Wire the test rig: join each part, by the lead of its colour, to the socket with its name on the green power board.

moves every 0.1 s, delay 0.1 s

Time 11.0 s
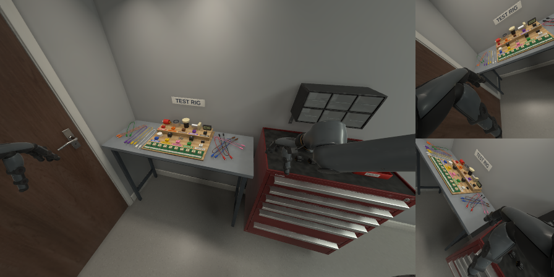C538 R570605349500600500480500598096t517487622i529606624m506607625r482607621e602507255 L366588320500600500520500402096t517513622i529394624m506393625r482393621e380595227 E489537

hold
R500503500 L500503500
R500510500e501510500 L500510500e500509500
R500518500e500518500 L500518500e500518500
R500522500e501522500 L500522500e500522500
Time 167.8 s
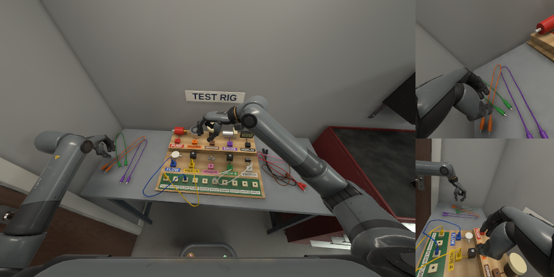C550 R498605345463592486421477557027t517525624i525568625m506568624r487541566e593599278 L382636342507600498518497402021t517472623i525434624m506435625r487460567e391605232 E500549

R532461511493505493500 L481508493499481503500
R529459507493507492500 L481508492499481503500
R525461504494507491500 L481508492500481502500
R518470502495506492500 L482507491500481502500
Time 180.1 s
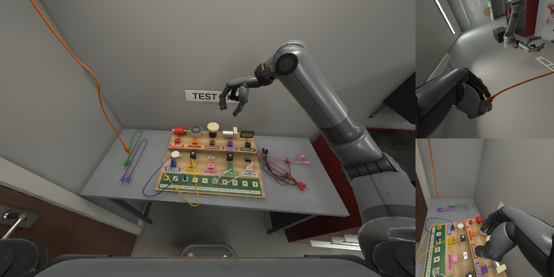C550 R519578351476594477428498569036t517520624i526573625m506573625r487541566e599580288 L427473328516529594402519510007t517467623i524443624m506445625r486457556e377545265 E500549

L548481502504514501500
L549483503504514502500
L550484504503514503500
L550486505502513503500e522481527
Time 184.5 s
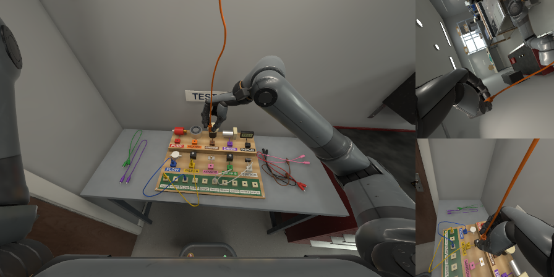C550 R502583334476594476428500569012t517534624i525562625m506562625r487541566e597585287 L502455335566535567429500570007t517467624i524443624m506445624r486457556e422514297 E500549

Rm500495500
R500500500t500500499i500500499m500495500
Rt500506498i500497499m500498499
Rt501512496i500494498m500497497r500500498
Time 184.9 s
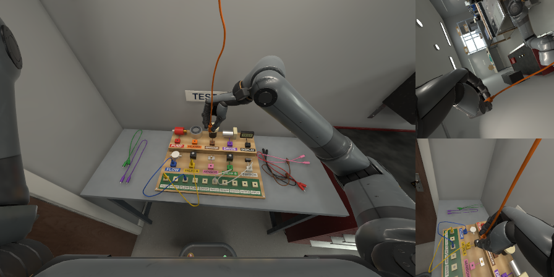C550 R502583334476594476428500569007t517535624i525559625m506556625r487541566e597585287 L502455335566535567429500570007t517467624i524443624m506445624r486457556e422514297 E500549

Rt501515495i499493498m500496497r500500497
Rt502513496
Rr500500497
R502497501r500500497 L498502500498499500500
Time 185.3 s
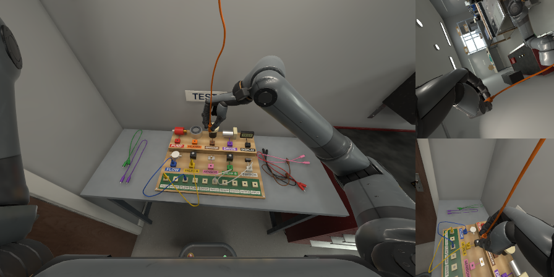C550 R502583334476594476428500569004t516537623i525559625m506558625r487541563e597585287 L502455335566535567429500570007t517467624i524443624m506445624r486457556e422514298 E500549

R506493502500499500500i499493498m500494497 L494506499497498500500e490503498
R511487505502498501500t502512496r500500497 L488513497494496501500
R516479507504497502500i499492498 L481520496491495501500
R522472508505497502500t502513496r500501497 L476527495488493501500
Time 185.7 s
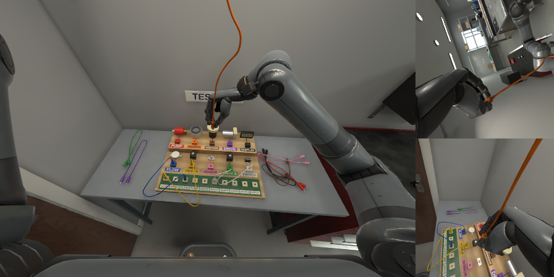C550 R505579336476594477427497568004t517538623i525559625m506557624r487541560e598584287 L498460334562540567425505566007t517467624i524443624m506445624r486457556e418515297 E500549

R526466508506497503500i499492497 L472533494485491502500
R528464508508497504500m500493497r500501498 L472535494484490503500
R528464506510498503500r500501499 L472535495484490502500e469517485
R526464504510499503500t502515495i499491497r500501499 L475536495484491502500e470515482
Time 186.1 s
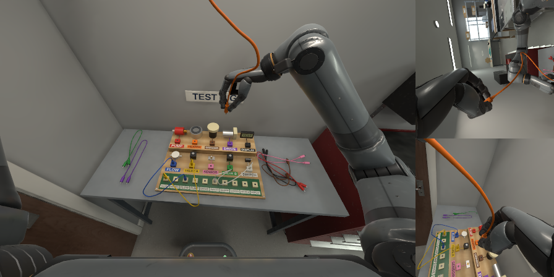C550 R517565340472595487424487564004t517537624i525559625m506557624r487542557e602579285 L486475332552555565417516553007t517467624i524443624m506445624r486457556e406524294 E500549

R523464503511499504500 L476536496484491502500e474516483
R521465503512500504500 L478535497484490503500e478514484
R519465504512501503500 L480536498483490503500e479512482
R517464504512501503500t502515495 L484536499483490503500
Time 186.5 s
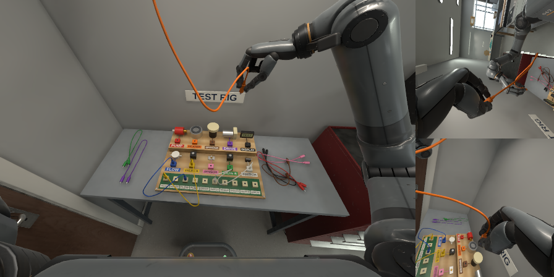C550 R526549342467594503425472560004t516538624i525559625m506557625r486543557e605576284 L475491330541572557409524535007t517467624i524443624m506445624r486457556e394531286 E500549

R514464503512500504500 L486536501484490502500
R510465503512500504500 L489536502485490502500
R507464503513501503500 L492537503484490503500
R504464503513501503500 L495537504484490503500
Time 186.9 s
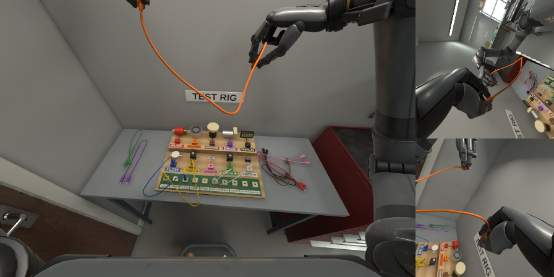C550 R532533344462590521427457553004t516538624i525559625m506557625r486543557e606573284 L470507330531585543405527515007t517467624i524443624m506445624r486457556e386536279 E500549

R501464502513501504500 L498537505484490502500
R498463502513500504500 L502537506484490502500e495503493
R494463502513500503500e492490512 L505537508484490502500e497502497
R491464502513500503500 L508538509485490502500t500486496i500505499
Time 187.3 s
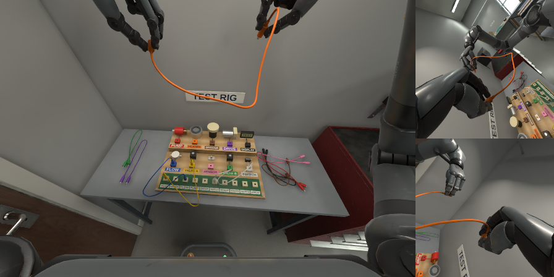C550 R531516345458582538430444544004t516538624i525559625m506557625r486543557e605568287 L469524332522594525403525494007t517467624i524443624m506445624r486457556e383539275 E500549

R487464502513500503500 L511539510485489501500
R484463502514500503500 L514540511485489501500
R482463501514499504500 L517539512485490501500
R479463500514499504500 L520540512485490501500
